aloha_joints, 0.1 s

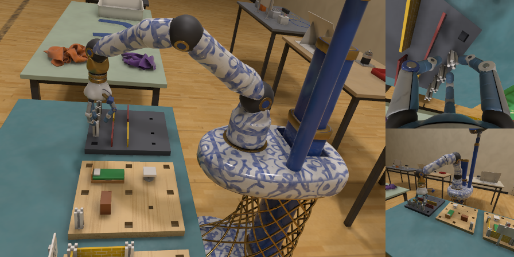R joints -14 50 -46 85 39 62 -40, 574 -131 70, 0 1 -100, 100 0 0, 38, tips 0 -26 146, 23 14 147, -23 14 147. Torso joints 497. Base. Camera 497 920 692, -22 -83 -51, -98 17 15
[-0.251, 0.874, -0.803, 1.489, 0.684, 1.076, -0.703, 0.26, 0.000, -0.026, 0.146, 0.023, 0.014, 0.147, -0.023, 0.014, 0.147, 0.497, 0.000, 0.000, 0.000]

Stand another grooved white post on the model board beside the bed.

[-0.246, 0.893, -0.788, 1.497, 0.693, 1.052, -0.706, 0.20, 0.000, -0.021, 0.146, 0.018, 0.011, 0.147, -0.018, 0.011, 0.147, 0.497, 0.000, 0.000, 0.000]
